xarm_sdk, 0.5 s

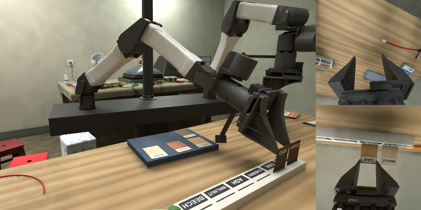R 635 49 73, 92 15 -37, -16 99 1, 45. L 418 255 136, -2 0 -100, -58 81 1, 75. Camera 907 -347 254, -90 38 -22, 39 92 0
right.set_servo_cartesian([635.2, 49.1, 72.9, 179.1, 68.6, -171.9])
right.set_gripper_position(508)
left.set_servo_cartesian([418.1, 254.9, 136.2, 179.6, -1.1, -144.5])
left.set_gripper_position(850)

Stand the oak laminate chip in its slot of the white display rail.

right.set_servo_cartesian([631.2, 48.2, 71.6, 179.1, 68.5, -171.8])
right.set_gripper_position(382)
left.set_servo_cartesian([418.0, 255.0, 136.1, 179.6, -1.1, -144.6])
